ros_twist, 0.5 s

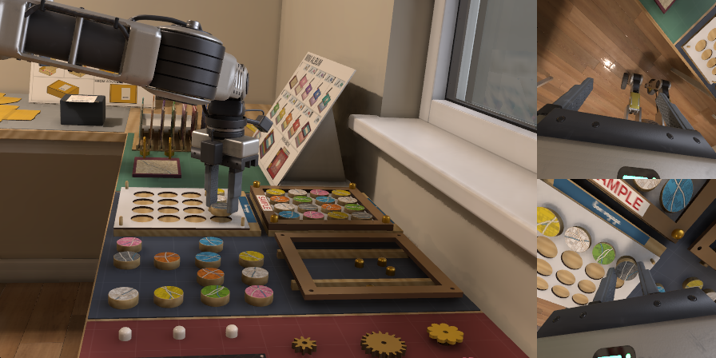R 497 -188 46, 0 0 -100, 28 -96 0, 36. L 324 240 249, 0 0 -100, 0 -100 0, 110. Base. Camera -91 -1027 384, 61 74 -27, 78 -62 7

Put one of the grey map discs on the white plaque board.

right_twist: {linear: {x: 0.001, y: 0.000, z: -0.020}, angular: {x: 0.00, y: 0.00, z: 0.00}}
right_gripper: {position: 0.000}
left_twist: {linear: {x: 0.000, y: 0.000, z: 0.000}, angular: {x: 0.00, y: 0.00, z: 0.00}}
left_gripper: {position: 0.110}
cmd_vel: {linear: {x: 0.000, y: 0.000}, angular: {z: 0.000}}
